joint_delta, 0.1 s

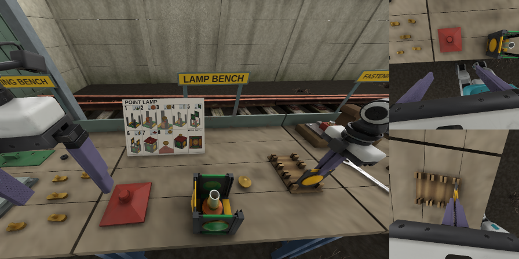R joints 104 91 -104 100 89 -88 105, 375 -522 127, 3 0 -100, -99 9 -3, 3. L joints 123 53 -87 124 124 -103 75, 310 199 315, 0 0 -100, 0 -100 0, 128. Torso joints 381. Base. Head -9 37. Camera 156 -13 544, 79 -12 -61, -15 -99 0

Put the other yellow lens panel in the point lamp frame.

R503500505500501493500497 B500500500 E500500
